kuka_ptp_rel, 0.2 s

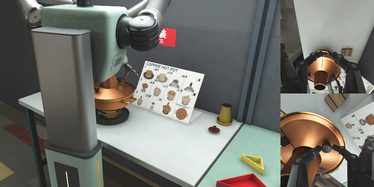R joints 110 -2 -119 99 -57 15 -118, 451 55 224, 0 0 -100, 62 -78 0, 29, tips 0 -25 145, 23 100 131, 0 21 147, -23 100 131. L joints 134 55 -134 119 -73 17 -50, 461 329 324, 1 0 -100, 96 -29 1, 21, tips 0 20 145, 23 -102 129, 0 -19 146, -23 -103 129. Torso joints 852. Base. Camera -834 -577 748, 85 33 -40, 37 -93 1

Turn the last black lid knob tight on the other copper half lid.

R: PTP_REL {A1 -1.18, A2 0.85, A3 1.22, A4 -0.12, A5 -1.27, A6 -0.76, A7 7.20}
R: GRIP(18.3)
R: SET_thumb({thumb_x 0.0, thumb_y 3.5, thumb_z -2.3})
R: SET_index({index_x 0.0, index_y -2.3, index_z 1.3})
R: SET_middle({middle_x 0.0, middle_y -7.9, middle_z -4.2})
R: SET_ring({ring_x 0.0, ring_y -2.8, ring_z 2.6})
L: PTP_REL {A1 -0.02, A2 -0.05, A3 0.01, A4 -0.03, A5 0.01, A6 0.01, A7 0.02}
L: GRIP(21.7)
